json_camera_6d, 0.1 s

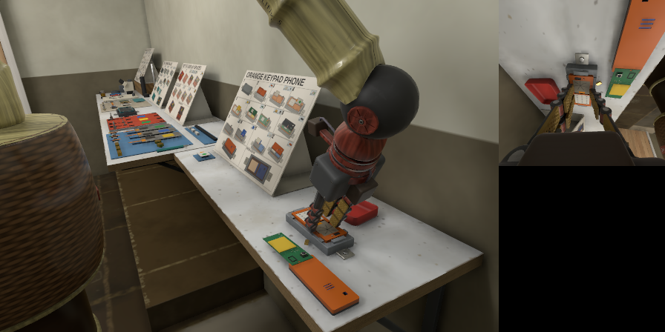R 134 96 577, -4 60 80, -88 36 -32, 33. Base. Camera 1112, -6 -93 -36
{"arm": {"position": [0.134, 0.096, 0.577], "rotation": [0.481, 0.710, -0.514, -0.876, 0.361, -0.321], "gripper": 0.033}, "base": [0.000, 0.000, 0.000]}

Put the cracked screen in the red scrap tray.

{"arm": {"position": [0.135, 0.091, 0.576], "rotation": [0.482, 0.707, -0.517, -0.875, 0.363, -0.319], "gripper": 0.027}, "base": [0.000, 0.000, 0.000]}
